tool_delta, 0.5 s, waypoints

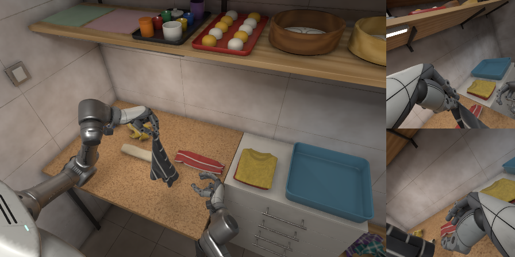R -23 816 539, -73 30 62, 64 0 76, 35, tips 14 25 134, 26 76 135, 7 76 135, -11 43 71. L -178 616 628, 40 92 3, -76 35 -55, 0, tips 17 -43 136, 27 -54 136, 8 -53 136, -11 -47 60. Base. Camera 1806, -4 69 72, 100 5 0

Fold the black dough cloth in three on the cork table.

R500500500500500500499t500500500i500500500r500500499 L498504500492515516500t502487496i497507497m498507497r500500500 B500500500
